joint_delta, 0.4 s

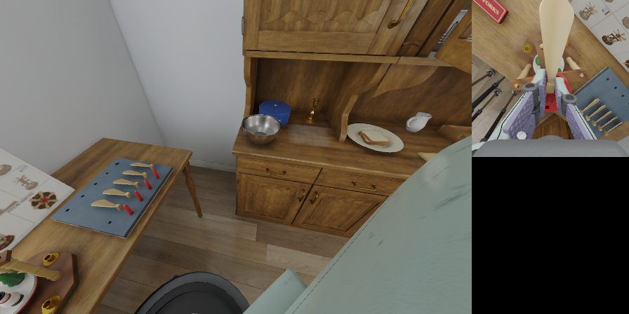R joints -87 110 75 69 77 109 107, 600 447 297, 2 2 -100, 100 -6 2, 12. Torso joints 602. Base. Head -35 43. Camera 224 -47 597, 60 -42 -68, -57 -82 0

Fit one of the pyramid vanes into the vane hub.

R497493502510503494497497 B500500500
